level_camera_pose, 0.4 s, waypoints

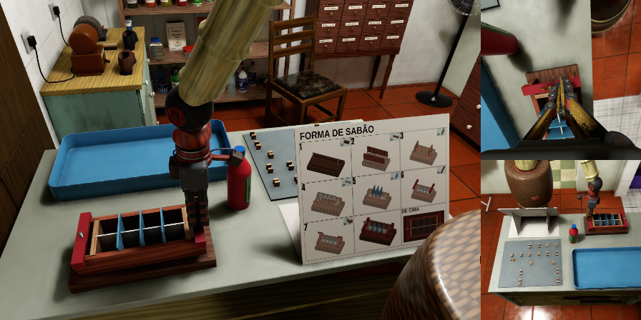R -84 565 526, 0 100 1, 9 1 -100, 0. Base. Camera 678, 1 61 79, 100 -1 0
R479641381500600501509501400000 B500500500

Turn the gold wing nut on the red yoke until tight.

R469641388499600501518501402000
